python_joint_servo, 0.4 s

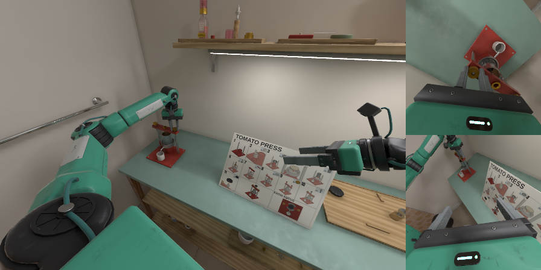R joints 57 24 -30 119 -96 87 12, 510 -16 385, 13 81 -58, 91 -33 -25, 110. L joints 68 67 -57 81 -100 101 -135, 598 572 214, 0 0 -100, -57 82 0, 25. Torso joints 629. Base. Camera 128 51 656, 67 45 -58, 56 -83 0
right.servo_j([0.988, 0.416, -0.521, 2.083, -1.677, 1.515, 0.218])
right.gripper.move(0.110)
left.servo_j([1.192, 1.176, -0.993, 1.405, -1.750, 1.763, -2.363])
left.gripper.move(0.025)
torso.move(0.629)
base.move(0.000, 0.000, 0.000)

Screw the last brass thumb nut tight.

left.servo_j([1.194, 1.174, -0.994, 1.401, -1.750, 1.765, -2.387])
left.gripper.move(0.035)
